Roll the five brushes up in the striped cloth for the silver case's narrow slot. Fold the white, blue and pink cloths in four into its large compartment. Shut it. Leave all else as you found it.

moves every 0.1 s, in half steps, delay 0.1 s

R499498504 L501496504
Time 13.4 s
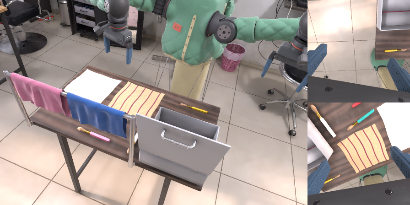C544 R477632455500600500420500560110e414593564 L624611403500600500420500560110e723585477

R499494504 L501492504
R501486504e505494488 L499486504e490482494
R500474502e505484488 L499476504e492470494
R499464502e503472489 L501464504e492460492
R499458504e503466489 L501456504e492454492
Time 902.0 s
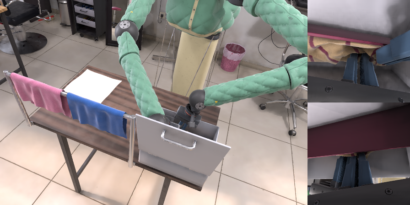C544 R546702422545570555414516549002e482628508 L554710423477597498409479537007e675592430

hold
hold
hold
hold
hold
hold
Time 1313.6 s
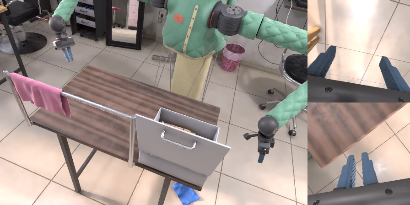C544 R394702541528591468427498431013e401623679 L665737412522597492535500594080e739620485

Re499530496 L500532502e494538493
Re499528496 L500528500e496536493
Re499526496 L500528502e494534493
Re499526494 L500528502e494532493
Re499526494 L500526502e496532493
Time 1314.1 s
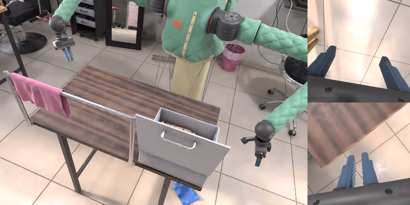C544 R394702540528591468428498431013e402630681 L665745412522597492535500594080e739629485

Re497526497 L500526502e494532493
Re499526494 L500526502e494532493
Re497526495 L500528502e494534493
Re499528494 L500528502e494534493
Re497528495 L500530500e496534493
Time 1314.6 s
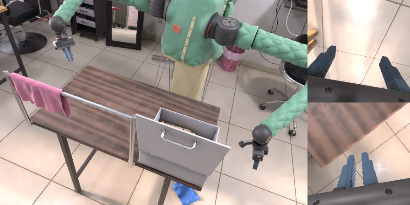C544 R394702541528591468428498431013e402637681 L665753412522597492535500594080e739637485

Re499526494 L500528502e494534493
Re496526493 L500528502e494534493
Re499526494 L500528502e494532493
Re498528492 L500528500e494534493
Re496530493 L500534502e496538493
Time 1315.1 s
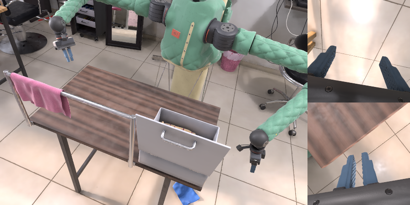C544 R394702541528591468427498431013e402644682 L665762412522597492535500594080e739645485

Re498528492 L500530502e495538495
Re496530493 L500532500e496538493
Re498530490 L500534502e494538493
Re496532491 L500534502e496540493
Re498530492 L500534502e495540495
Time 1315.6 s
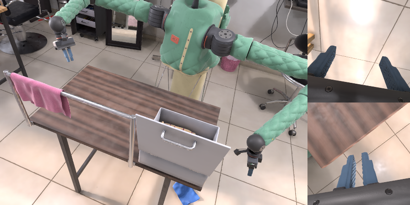C544 R394702541528591468428498431013e402652682 L665771412522597492535500594080e739654485

R500500502e496534491 L500532500e497542495
Re498532490 L500532502e497542497
Re496534491 L500530500e499544496
Re497530488 L500530502e497540497
Re496528491 L500526500e497536495
